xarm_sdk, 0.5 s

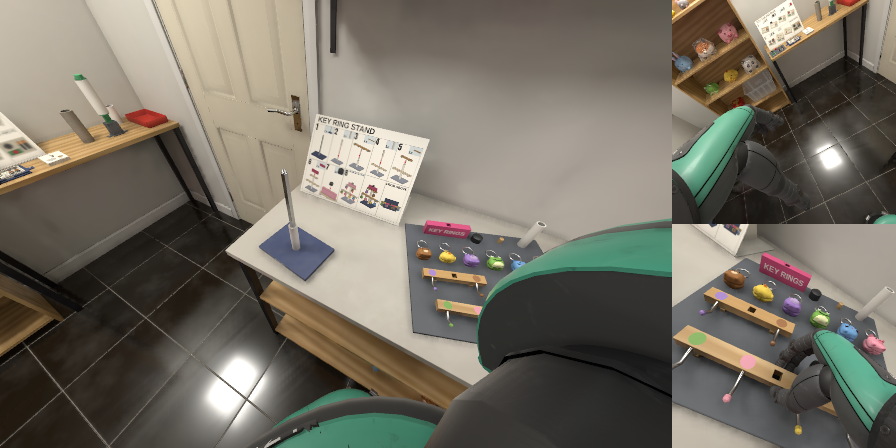R 128 -515 830, 17 24 -96, 82 -57 0, 23, tips 15 28 125, 23 66 125, 6 66 125, -10 40 66, -21 39 59. L 253 463 1276, 11 -17 -98, -82 -57 1, 96, tips 15 12 123, 21 -106 124, 4 -106 125, -13 -107 122, -28 -104 102. Base. Head -25 43. Camera 98 -35 1379, 63 -31 -71, -42 -91 2
right.set_servo_cartesian([127.9, -515.2, 830.4, -179.9, -17.0, 55.2])
right.set_gripper_position(202)
right.move_thumb(15.1, 27.8, 124.6)
right.move_index(23.5, 65.7, 125.3)
right.move_middle(6.0, 65.5, 125.3)
right.move_ring(-9.8, 40.3, 65.7)
right.move_little(-21.5, 39.1, 59.1)
left.set_servo_cartesian([252.5, 462.9, 1276.3, 179.6, -11.6, -55.1])
left.set_gripper_position(850)
left.move_thumb(15.0, 12.0, 123.1)
left.move_index(21.1, -105.7, 124.2)
left.move_middle(4.0, -106.2, 125.3)
left.move_ring(-12.6, -106.9, 121.5)
left.move_little(-28.1, -104.4, 102.2)
base.move(0.0, 0.0, 0.0)
head.move(-24.9, 42.8)

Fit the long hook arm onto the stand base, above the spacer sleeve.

right.set_servo_cartesian([128.4, -512.1, 853.6, -180.3, -17.6, 56.2])
right.set_gripper_position(50)
right.move_thumb(18.1, 56.8, 113.6)
right.move_index(21.5, 51.7, 121.3)
right.move_middle(6.0, 51.6, 119.3)
right.move_ring(-9.8, 40.3, 60.5)
right.move_little(-20.0, 40.2, 54.5)
left.set_servo_cartesian([252.6, 462.8, 1276.3, 179.6, -11.6, -55.1])
head.move(-25.0, 42.7)
